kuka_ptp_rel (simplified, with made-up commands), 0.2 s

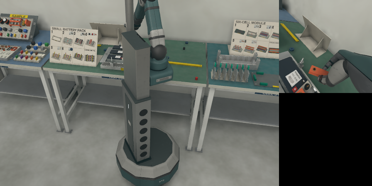R joints -85 23 117 2 18, 81 547 1017, -18 6 -98, 32 95 0, 9, tips 16 29 124, 16 61 126, 7 45 63. Torso joints 683. Base. Camera -586 -1245 1947, 30 72 -63, 92 -39 -1

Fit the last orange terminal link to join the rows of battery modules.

PTP_REL {A1 -0.10, A2 -0.07, A3 0.02, A4 0.04, A5 0.03}
GRIP(0.4)
SET_middle({middle_x 0.0, middle_y -0.1, middle_z 1.0})
SET_base({forward -18.3, left 0.3, turn_left -2.10})
